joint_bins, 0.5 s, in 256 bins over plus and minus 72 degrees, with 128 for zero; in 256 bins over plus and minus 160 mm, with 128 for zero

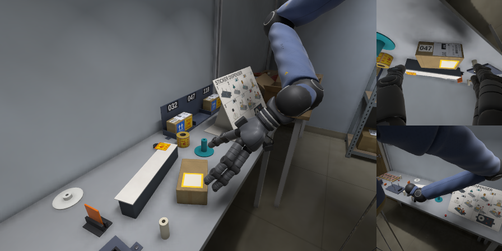R joints 56 48 -122 130 46 -68 -33, 558 -132 113, 69 15 -71, -21 98 0, 152, tips 0 -92 177, 15 91 178, -15 90 178. Torso joints 910. Base. Camera 487 318 458, 28 -85 -45, -95 -30 -3

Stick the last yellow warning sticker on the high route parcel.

131 132 133 129 100 127 148 239 128 138 128 128 118 128 128 117 129 128 128 128 128
